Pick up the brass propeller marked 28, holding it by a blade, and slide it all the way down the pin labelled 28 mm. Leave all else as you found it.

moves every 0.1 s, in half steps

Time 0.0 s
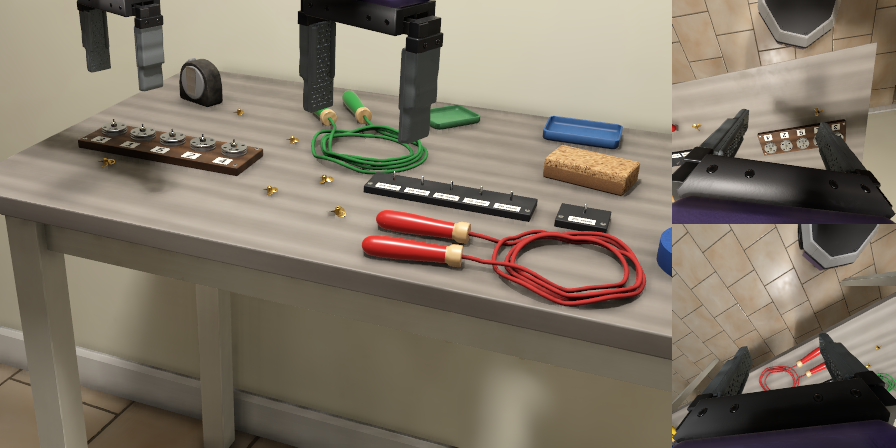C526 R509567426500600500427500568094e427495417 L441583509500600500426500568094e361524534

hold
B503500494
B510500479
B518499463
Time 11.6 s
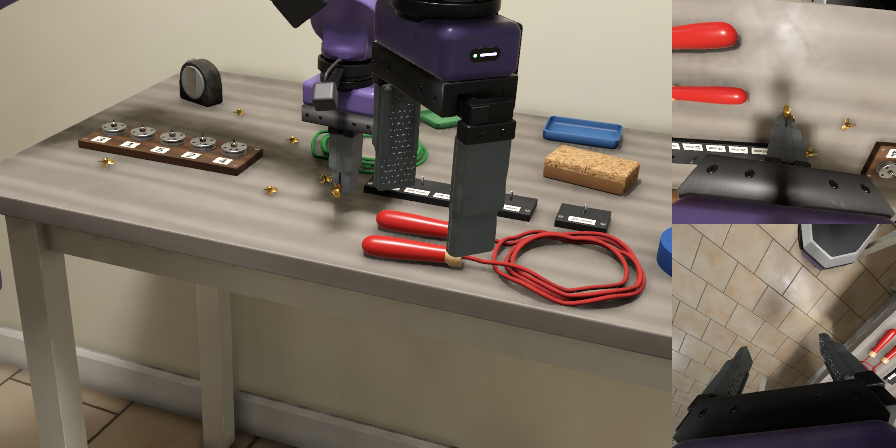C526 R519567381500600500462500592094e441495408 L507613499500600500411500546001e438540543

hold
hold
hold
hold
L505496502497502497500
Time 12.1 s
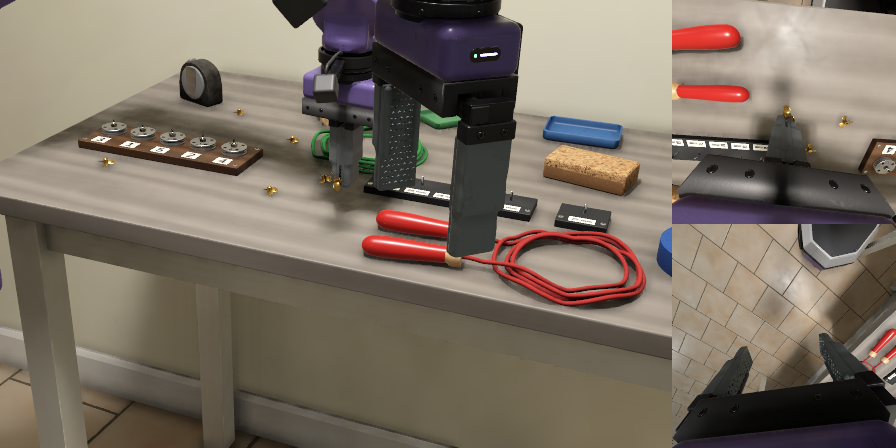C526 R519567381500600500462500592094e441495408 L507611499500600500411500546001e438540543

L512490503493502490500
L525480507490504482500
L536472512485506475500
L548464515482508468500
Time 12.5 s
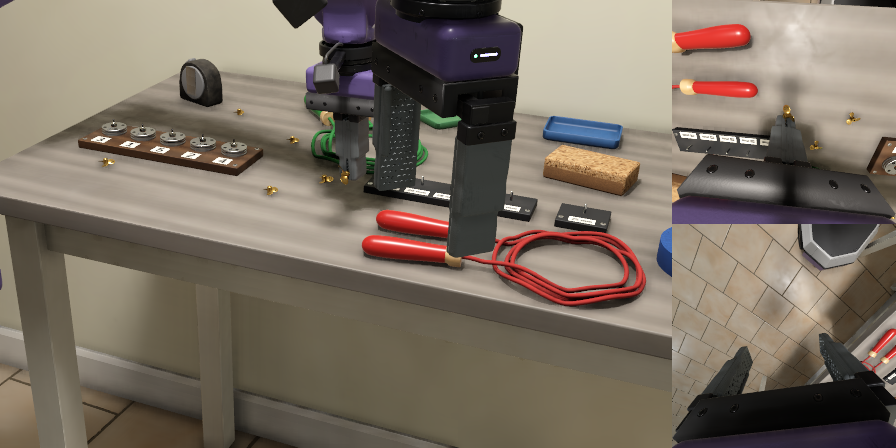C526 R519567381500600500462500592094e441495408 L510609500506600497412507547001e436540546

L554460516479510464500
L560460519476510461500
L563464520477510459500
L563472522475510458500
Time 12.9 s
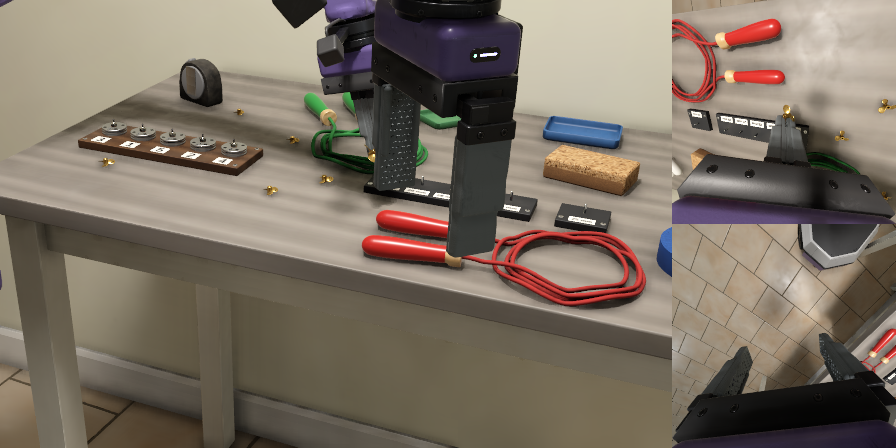C526 R519567381500600500462500592094e441495408 L520603503527595483419532549001e432543553

L561478521477510459500
L559486520477512459500
L558492518477512459500
L558498518475512458500
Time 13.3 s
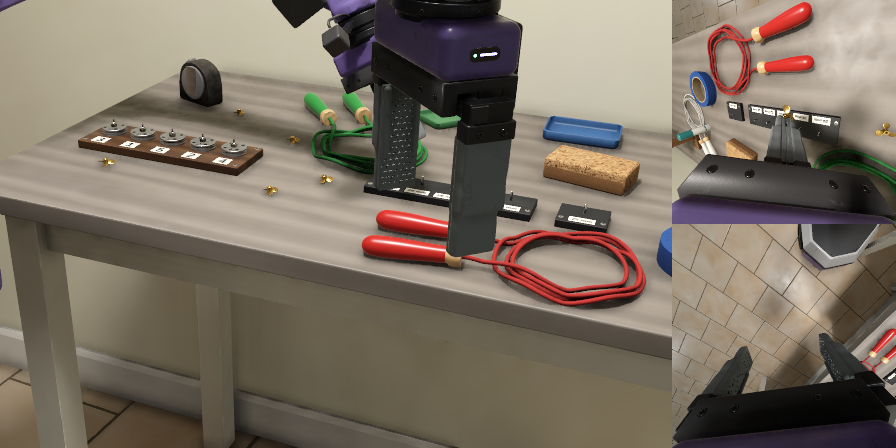C526 R519567381500600500462500592094e441495408 L529600506545584469432555549001e429550559

L558502518475512458500
L557506520475512458500
L556508521477512459500
L553508520479510460500
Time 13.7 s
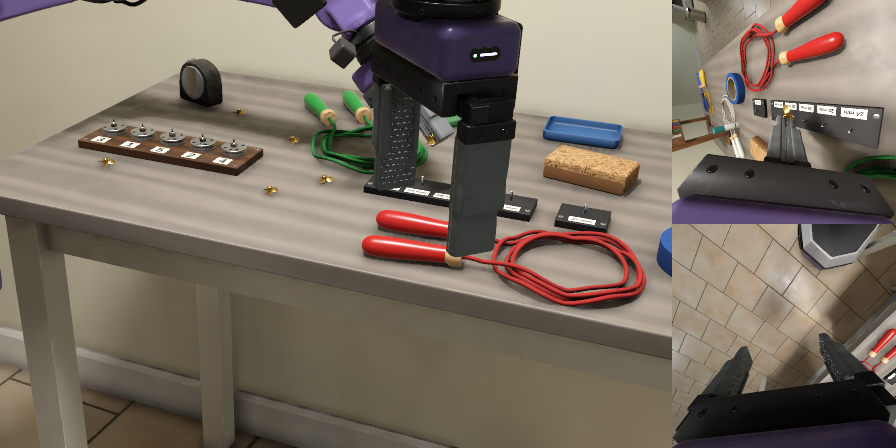C526 R519567381500600500462500592094e441495408 L538600508559567455449574544001e428561563

L548508520482508463500
L537506515485506471500
L527504512488506479500
hold
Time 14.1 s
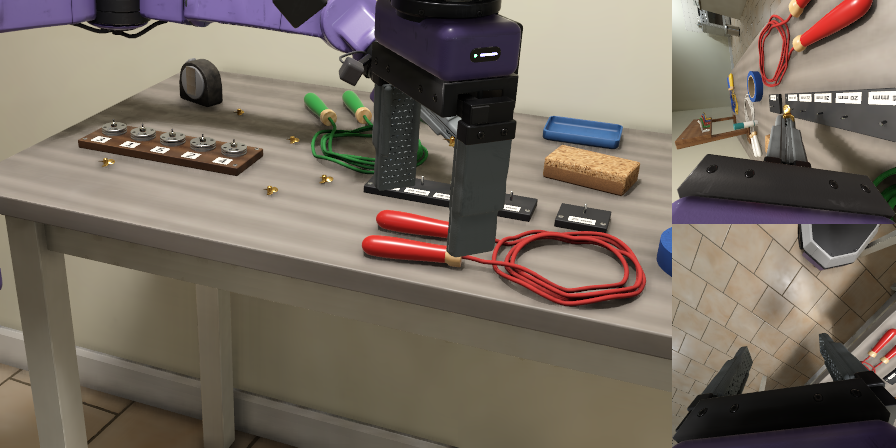C526 R519567381500600500462500592094e441495408 L545601511567552447465585539001e427571563

hold
L503500499499500497500
hold
hold
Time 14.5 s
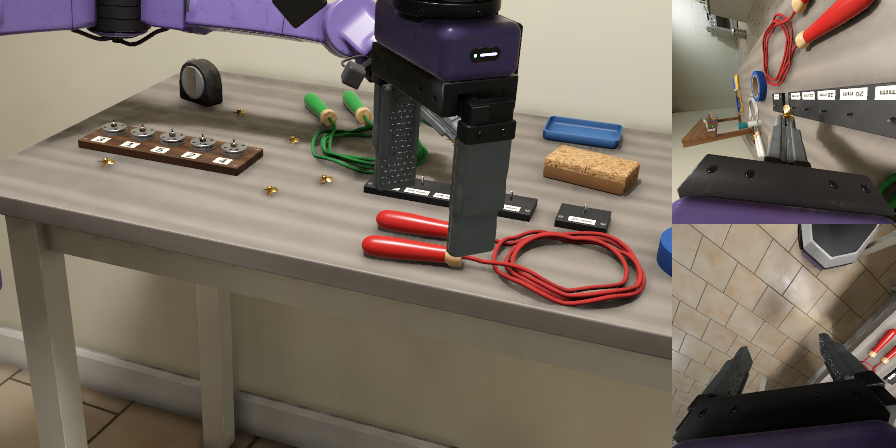C526 R519567381500600500462500592094e441495408 L546602511568549446467587538001e427573563

hold
L499520502501500498500
L496538505
L496550505
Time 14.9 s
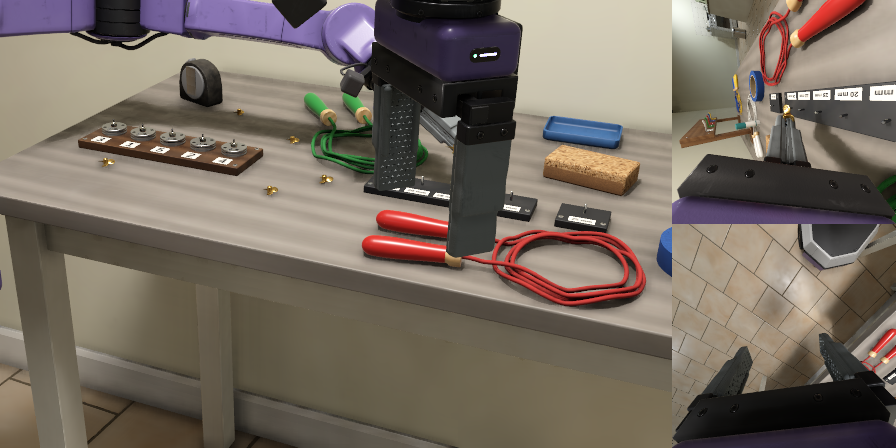C526 R519567381500600500462500592094e441495408 L546604511568549446468587538001e427574563

L498550504
L499544502
L500538500
L500528500
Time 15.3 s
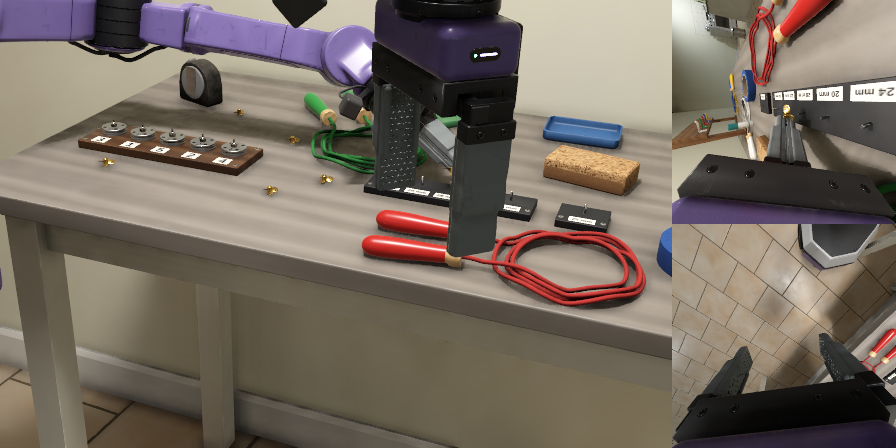C526 R519567381500600500462500592094e441495408 L546612512568549446468587538001e427578562

L500520500
L500512500
L500508500
hold
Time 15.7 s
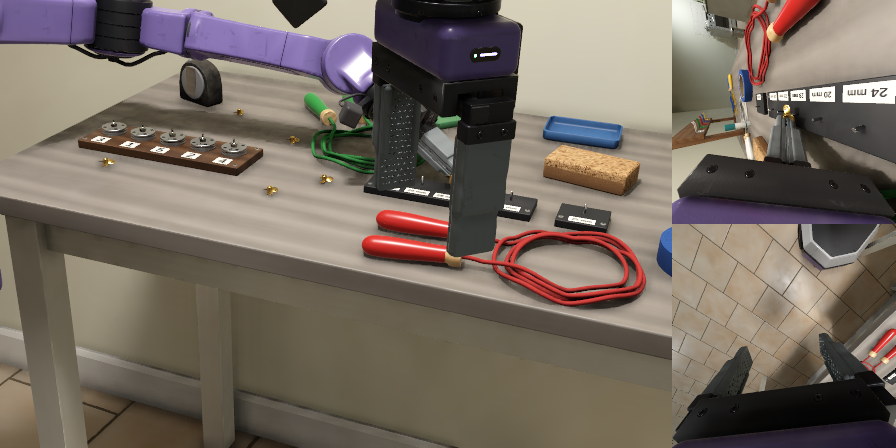C526 R519567381500600500462500592094e441495408 L546614512568549446468587538001e427579562

L498504499
hold
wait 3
L497504501
L496504498
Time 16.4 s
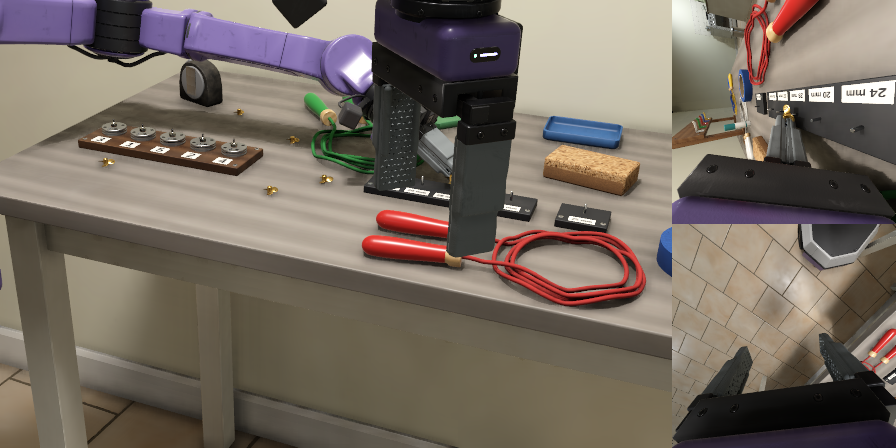C526 R519567381500600500462500592094e441495408 L546614512569549446468587538001e427579562

hold
L499504497
hold
L501504498
hold
L503504499
L502504501
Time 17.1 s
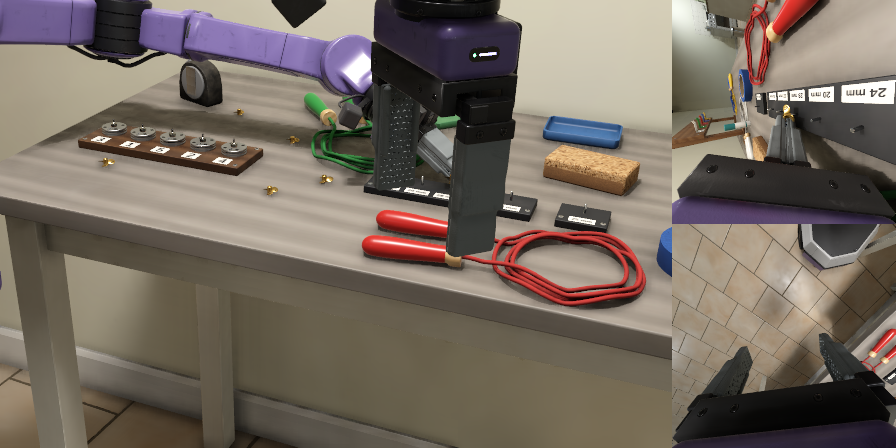C526 R519566381500600500462500592094e441495408 L546614512569549446468587538001e427580562

hold
L499498502
L498498504
L497498503
L497500501
L498500499
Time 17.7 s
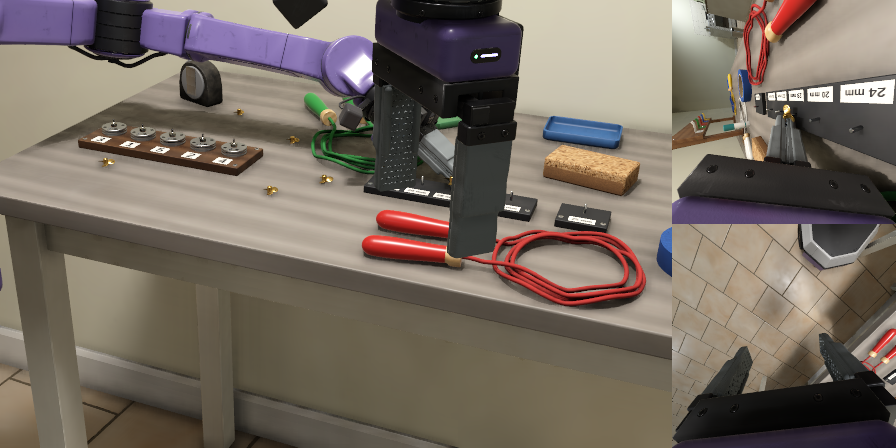C526 R519567381500600500462500592094e441495408 L546615512568549446468587538001e427580562

hold
hold
hold
L498502499
hold
L500504500
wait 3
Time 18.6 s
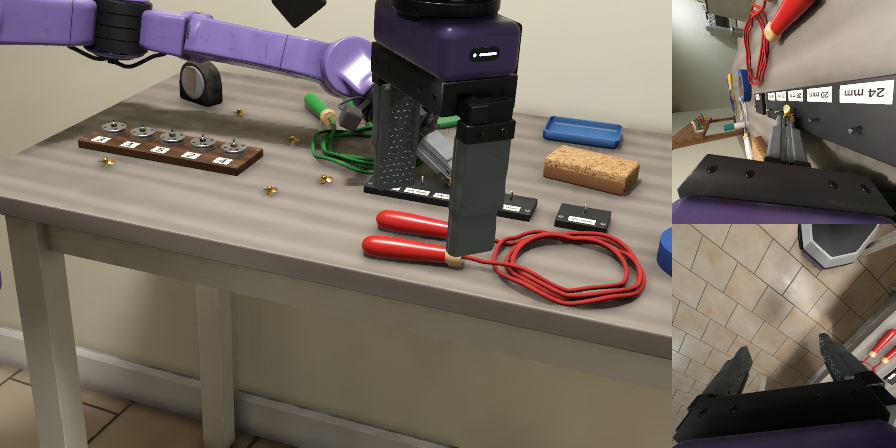C526 R519566381500600500462500592094e441495408 L546615512569549446468587538001e427580562

L498502499502500501506
hold
hold
L497502501
L497502503
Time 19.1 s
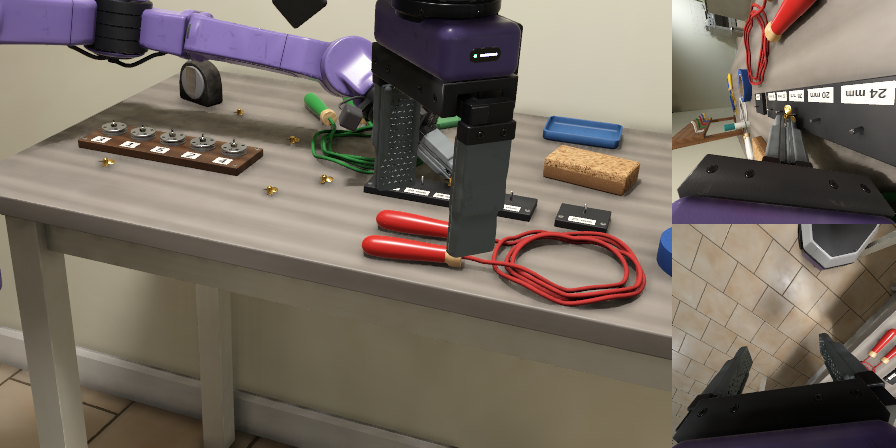C526 R519567381500600500462500592094e441495408 L546615512569549446468587538003e427580562

L494502504
L493502506
L490502507
L491502509
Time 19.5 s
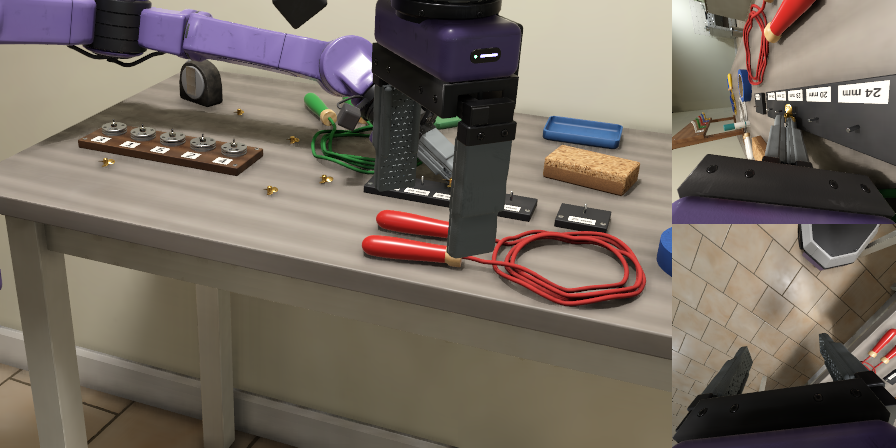C526 R519567381500600500462500592094e441495408 L545615512569549446468587538004e426580562

L492500512
L495500515
L497496521
L503490523
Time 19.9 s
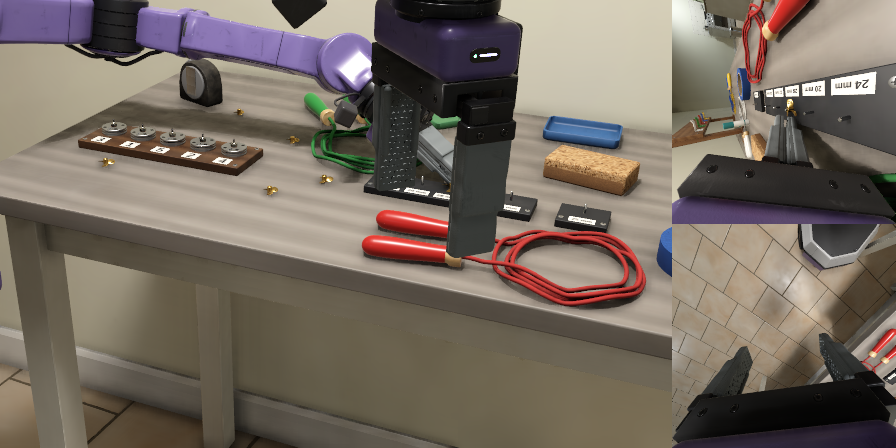C526 R519567381500600500462500592094e441495408 L544615515568549446468587538004e425579563

L502480519
L503470508500500500536
L501458503501500503500
L500448500504500506500
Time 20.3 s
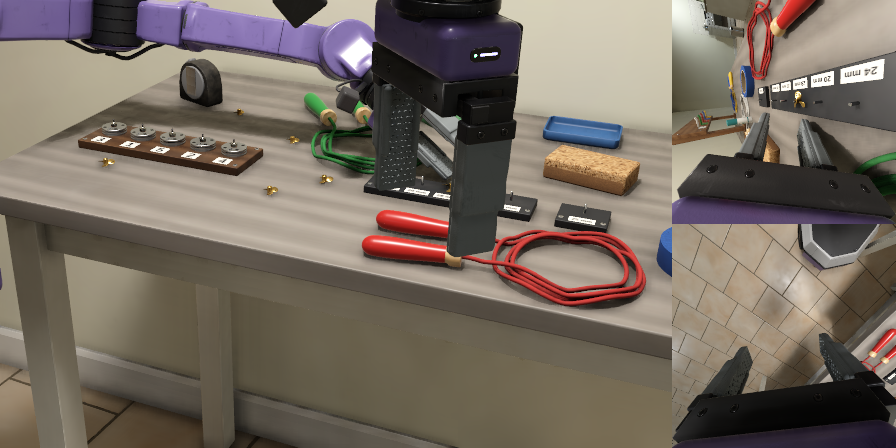C526 R519567381500600500462500592094e441495408 L545610517568550446467586539040e425578564

L499440502511500514500
L497438503519498522500
L497442503521498525500
L496446505521496525500
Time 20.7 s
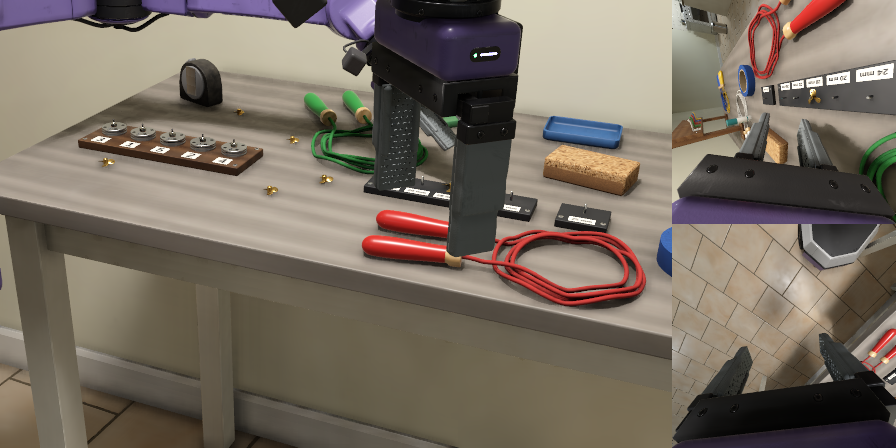C526 R519567381500600500462500592094e441495408 L544600517563561452458579546040e428568563

L498456505519496520500
L498466505515498516500
hold
hold
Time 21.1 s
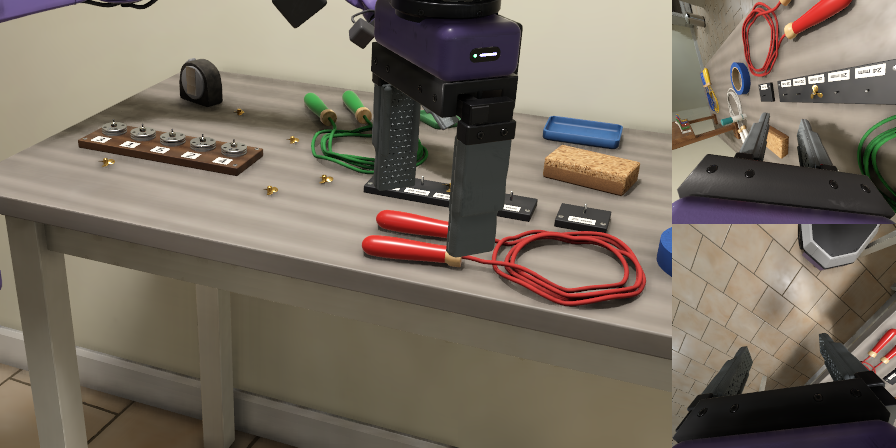C526 R519567381500600500462500592094e441495408 L544595517558570457452571551040e430560560

hold
L500498500
hold
hold
